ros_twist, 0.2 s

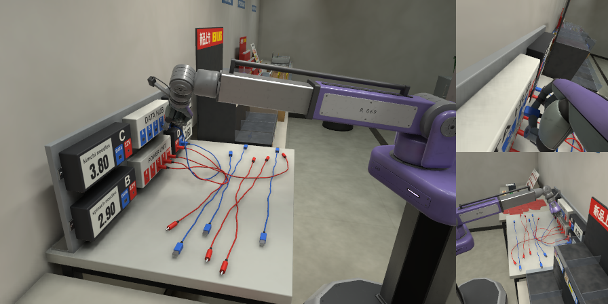R 787 -288 1021, 42 -11 -90, -40 -91 -8, 0, tips 15 36 104, 19 60 104, 7 32 70, -8 29 64, -17 31 57. Base. Camera 790 711 1354, -19 -90 -39, -98 20 2

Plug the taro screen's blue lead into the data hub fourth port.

twist: {linear: {x: -0.027, y: 0.007, z: 0.005}, angular: {x: 0.00, y: 0.00, z: 0.00}}
gripper: {position: 0.000}
thumb: {thumb_x: 0.000, thumb_y: 0.000, thumb_z: 0.000}
index: {index_x: 0.000, index_y: 0.000, index_z: 0.000}
middle: {middle_x: 0.000, middle_y: 0.000, middle_z: 0.000}
ring: {ring_x: 0.000, ring_y: 0.000, ring_z: 0.000}
little: {little_x: 0.000, little_y: 0.000, little_z: 0.000}
cmd_vel: {linear: {x: 0.000, y: 0.000}, angular: {z: 0.00}}
